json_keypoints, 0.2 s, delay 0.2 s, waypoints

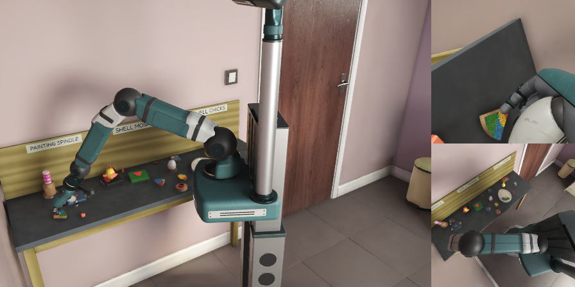R 682 -178 45, 4 -51 -86, 86 45 -23, 37, tips 15 11 125, 15 82 125, 6 43 74. Base. Camera 155 1131 924, -6 -91 -42, -100 7 0
{"arm": {"points": [677.7, -116.8, 147.8, 657.5, -191.2, 51.5, 706.8, -165.7, 38.4], "thumb": [15.5, 10.9, 124.7], "index": [15.2, 82.4, 125.3], "middle": [6.2, 43.4, 73.7]}, "base": [0.0, 0.0, 0.000]}

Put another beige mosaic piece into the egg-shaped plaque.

{"arm": {"points": [693.5, -129.4, 150.3, 679.7, -194.5, 46.5, 733.9, -176.0, 43.5], "thumb": [15.6, 10.5, 124.8], "middle": [6.2, 43.4, 73.8]}, "base": [0.0, 0.0, -0.001]}
